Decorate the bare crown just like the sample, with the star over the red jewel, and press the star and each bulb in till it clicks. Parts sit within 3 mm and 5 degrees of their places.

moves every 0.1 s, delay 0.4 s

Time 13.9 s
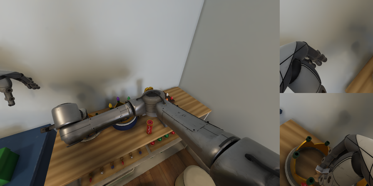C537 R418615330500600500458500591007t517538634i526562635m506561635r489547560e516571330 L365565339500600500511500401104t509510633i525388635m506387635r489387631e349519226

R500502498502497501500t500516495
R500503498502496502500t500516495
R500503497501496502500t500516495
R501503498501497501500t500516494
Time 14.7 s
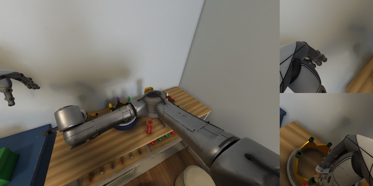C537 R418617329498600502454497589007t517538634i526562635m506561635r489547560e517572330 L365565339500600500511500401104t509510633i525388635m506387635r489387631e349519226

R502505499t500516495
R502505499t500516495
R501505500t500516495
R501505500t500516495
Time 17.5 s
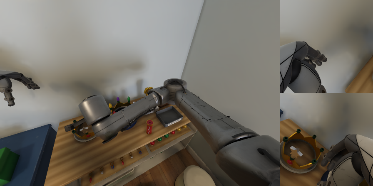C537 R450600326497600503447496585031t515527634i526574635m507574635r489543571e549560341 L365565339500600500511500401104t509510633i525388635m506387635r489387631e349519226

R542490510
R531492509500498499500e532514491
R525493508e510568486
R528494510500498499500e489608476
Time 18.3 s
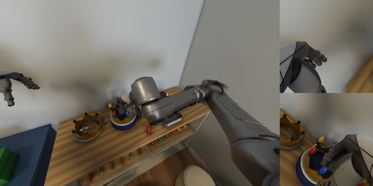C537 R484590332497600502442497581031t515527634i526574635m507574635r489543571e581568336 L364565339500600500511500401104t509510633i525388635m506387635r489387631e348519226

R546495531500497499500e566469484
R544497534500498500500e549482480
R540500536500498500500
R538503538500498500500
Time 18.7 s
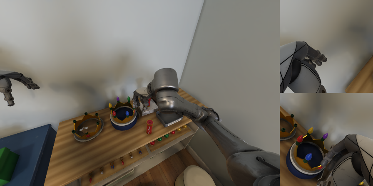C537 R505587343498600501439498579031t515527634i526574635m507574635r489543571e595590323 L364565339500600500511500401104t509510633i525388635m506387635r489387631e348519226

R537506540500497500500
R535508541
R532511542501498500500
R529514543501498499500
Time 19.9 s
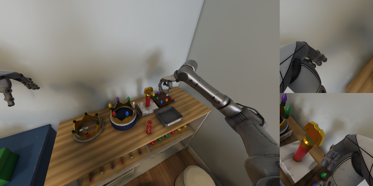C537 R546602395500600499430500571031t515527634i526574635m507574635r489543571e613586314 L364565339500600500511500401104t509510633i525388635m506387635r489387631e348519226

R501529504502499499500
R499519500
R499509499
R500502499500500500500
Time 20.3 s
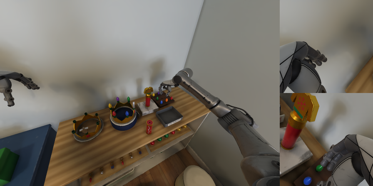C537 R550620405500600499428501569031t515527634i526574635m507574635r489543571e608591314 L364565338500600500511500401104t509510633i525388635m506387635r489387631e348519226

R500499499
hold
R499501498 L501499499
R496505496
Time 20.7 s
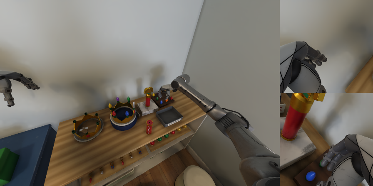C537 R550628407501600500427500568031t515527634i526574635m507574635r489543571e607594313 L364565338500600500511500401104t509510633i525388635m506387635r489387631e348519226

R494511494t500502500i500499500m500498500
R494518495t500503500m500499500
R496522497t501507499i499497500m500497499r500500498
R499520498500500501500t500502500i500498500m500498500r500501500
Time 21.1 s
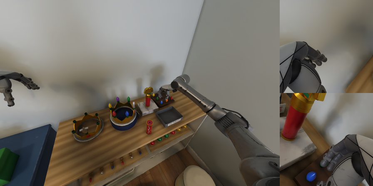C537 R550628406501600500427500568031t515527634i526574635m507574635r489543571e607594313 L364565338500600500511500401104t509510633i525388635m506387635r489387631e348519226

R500514498t501504500i500496500m500496500r500500501
R501506499i500496501m500496501r500500501
R501501499i500496500m500496500
Rt500503500i500495500m500495500
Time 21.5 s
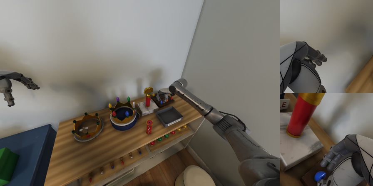C537 R547637405500600500427500568024t516532634i525572635m507572635r489544570e606599311 L364565339500600500511500401104t509510633i525388635m506387635r489387631e348519226

Ri500493500m500495500
R501497499t500499500m500498500
R501489499t500505499i500498499m500498499
R501479498t501513497i499497498m500496498r500500497
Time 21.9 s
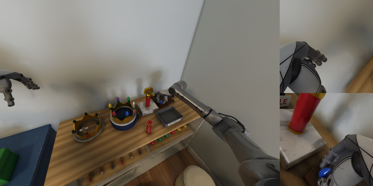C537 R547639405500600500427500568018t516533634i526567636m507567635r489544571e605599311 L364565339500600500511500401104t509510633i525388635m506387635r489387631e348519226

R500466496t502515496m500496498
R498455493t501512496i499496498r500500497
R498450487t501513496i499492497m500493497r500500497
R496450482500500500500t501514496i498490497m500491497r500500497
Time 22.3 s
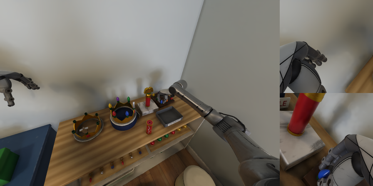C537 R548635404500600500427500568015t516534634i526565636m507565635r489544571e606598311 L364565338500600500511500401104t509510633i525388635m506387635r489387631e348519226

R494452477t501516495m499491496r500500497
R493454473t501517494r500501497
R491456469t502517494r500501497
R488458466t501517495m500492497r500501497
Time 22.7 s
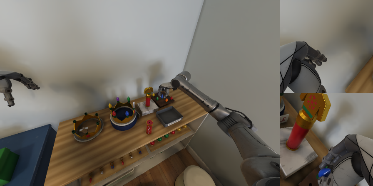C537 R546615400500600501427499569014t516535634i526565635m507565635r489544566e611590313 L364565338500600500511500401104t509510633i525388635m506387635r489387631e348519226

R486461464t501517495r500501497
R484464462t501517495
R482466461t501517495r500501499
R480469460t501517495r500501499e495489509
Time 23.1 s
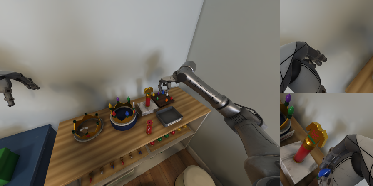C537 R542596387500600501427499569013t516535634i525565636m506565635r489545563e615584313 L364565339500600500511500401104t509510633i525388635m506387635r489387631e348519226

R478471460t501517495e490489512
R475473460t501517495
R472475460t501517495
R470477460499500500500t501517495
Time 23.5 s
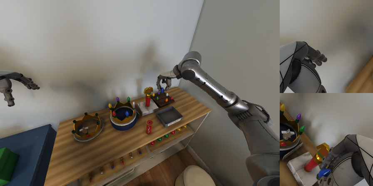C537 R534581371500600501427499569013t516535634i525565636m506565635r489546561e616578315 L364565339500600500511500401104t509510633i525388635m506387635r489387631e348519226

R468479461t501517495
R465481463t501517494
R462484464t501517494e476470521
R461486465t501517494e470469521
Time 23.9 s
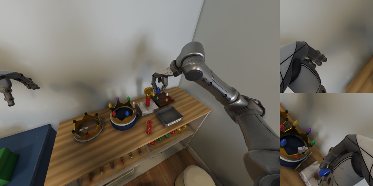C537 R523572356500600501427499569013t516535634i525565636m506565635r489546560e612574319 L364565339500600500511500401104t509510633i525388635m506387635r489387631e348519226

R459488468t500517495e467467520
R456490470t500517495e463468519
R455493473t500517495e454477518
R454496476t500517494e451481514
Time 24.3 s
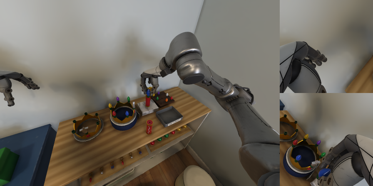C537 R505564339501600501428500569013t516536634i525565636m506565635r489546560e599560331 L364565339500600499511500401104t509510633i525388635m506387635r489387631e348519226

R452498479t500517494e454474511
R451500482t500517494e452479508
R451504485t500517495e449492506
R450507488t500517495e448498503
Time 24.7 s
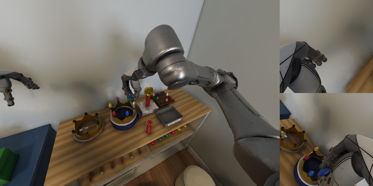C537 R485561328501600500427500569013t516535634i525565636m506565635r489546560e579548339 L364565339500600499511499401104t509510633i525388635m506387635r489387631e348519226

R449509492t500517495
R450512494t500517494
R450514497t500517494
R451516500t500517494
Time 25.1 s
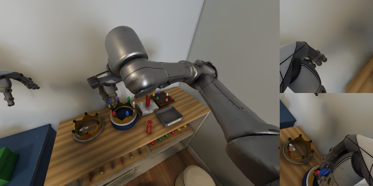C537 R466562322501600500427501569013t516535634i525565636m506565635r489546560e563542341 L364565339500600500511500401104t509510633i525388635m506387635r489387631e348519226

R452519503t500517495
R453522505t500517495
R455525507t500517495
R457527508t500517494m500492497
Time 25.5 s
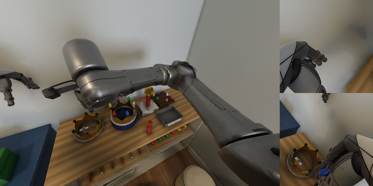C537 R441568320501600500427501569013t516536634i525565636m506565635r489546560e537543340 L365565339500600500511500401104t509510633i525388635m506387635r489387631e349519226

R460530510t500517494
R462534511t499517494
R466537512t499517495
R469540512t499517495e479516488
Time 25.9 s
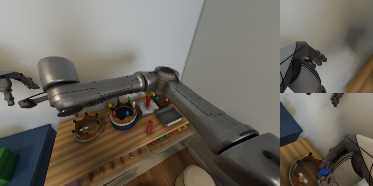C537 R421579323501600500427501569013t516535634i525565636m506565635r489546560e522548335 L365565339500600500511500401104t509510633i525388635m506387635r489387631e349519226

R474544510t499517495e482504490
R480545509t499517494e485494492
R488543507t499517494e489493494
R494537505t499517494e491495495
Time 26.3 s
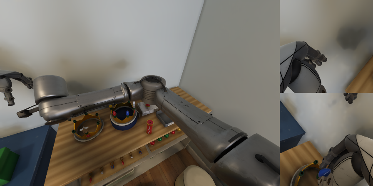C537 R405596328502600500427501569014t516535634i525565636m507565636r489546560e511555330 L365565339500600500511500401104t509510633i525388635m506387635r489387631e349519226

R498527503t499517494e493495496
R500517502t499517495e494494496 Le499498502
R502508500t499517495
Rt499517495
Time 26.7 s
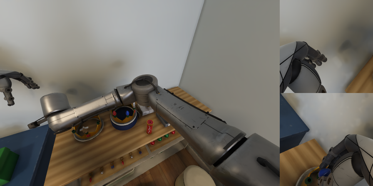C537 R398614331501600500427501569013t516536634i525565636m507565636r489546560e505551327 L365564339500600500511500401104t509510633i525388635m506387635r489387631e349519226

Rt499517494
Rt499517494
Rt499517494
R500500498501500500500t499517494e495497497
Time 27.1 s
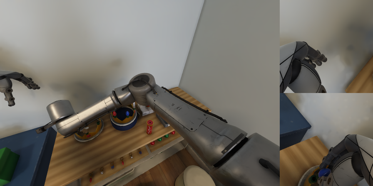C537 R398620332500600500427500569014t516535634i525565636m507565636r489546560e504550327 L365565339500600500511500401104t509510633i525388635m506387635r489387631e349519226

R500501496502500500500t499517494e492493496
R500501496502500500500t499517494e492491496
R500501497t499517495e494493497
R501503498501500500500t498517495
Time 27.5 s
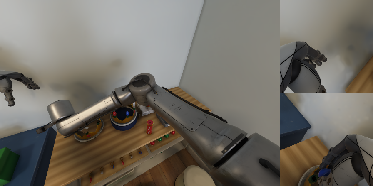C537 R398620331500600501427500569013t516536634i525565636m507565636r489546560e504549326 L365565339500600500511500401104t509510633i525388635m506387635r489387631e349519226

R501504499t498517495
R501505499t498517494i499491497
R502505499t498517494
R502506499t498517494
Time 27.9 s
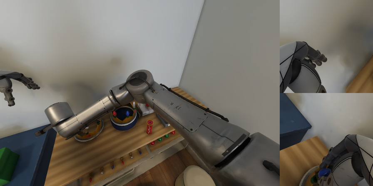C537 R397621331500600503427498569014t516535634i525565636m507565636r489546560e502546325 L365565339500600500511500401104t509510633i525388635m506387635r489387631e349519226

R501508500t498517494m500493497
R501509500t498518494
R501508501t498517494i499493498
R501503499t498515495
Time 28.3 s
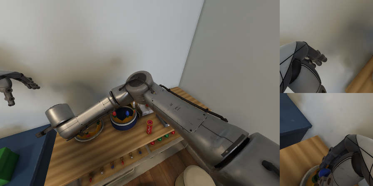C537 R397622331500600503427498569013t516535634i526564635m506564635r489546560e502548325 L365565339500600500511500401104t509510633i525388635m506387635r489387631e348519227

Rt498515495
Rt498514495
Rt498514495
Rt498514495
